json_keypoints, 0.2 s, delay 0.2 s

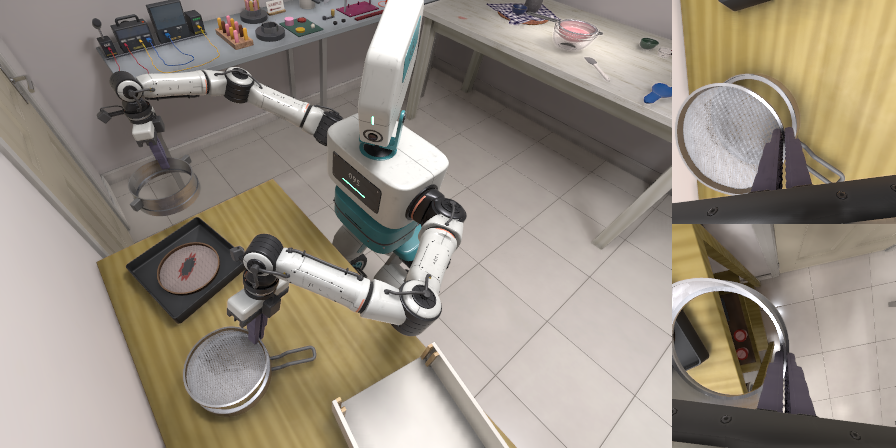R 530 -471 984, 0 0 -100, -37 -93 0, 4. L 576 167 941, 28 7 -96, -93 -22 -29, 5. Base. Camera 619 492 1708, -40 -48 -78, -78 62 2
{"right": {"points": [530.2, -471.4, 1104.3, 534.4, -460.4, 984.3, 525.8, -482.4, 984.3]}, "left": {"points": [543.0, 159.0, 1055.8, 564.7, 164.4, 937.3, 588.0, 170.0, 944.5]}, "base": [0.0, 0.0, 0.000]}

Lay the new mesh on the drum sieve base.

{"right": {"points": [529.8, -471.6, 1105.0, 533.6, -461.8, 985.0, 526.3, -480.4, 984.9]}, "left": {"points": [548.9, 158.8, 1052.9, 567.4, 162.8, 934.0, 586.3, 167.3, 938.8]}, "base": [0.0, 0.1, 0.000]}
